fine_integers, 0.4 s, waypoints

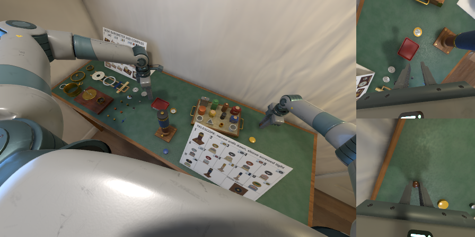R 684 -367 18, 1 1 -100, -99 -15 -1, 21. L 557 359 178, 0 0 -100, -87 -50 0, 35. Base. Camera 120 23 812, 46 17 -87, 34 -94 0
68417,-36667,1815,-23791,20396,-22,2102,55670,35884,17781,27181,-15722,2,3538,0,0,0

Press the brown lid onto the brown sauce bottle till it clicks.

68609,-34028,9111,-23882,20322,-28,0,55666,35940,17763,27188,-15735,-20,3538,58,-21,0
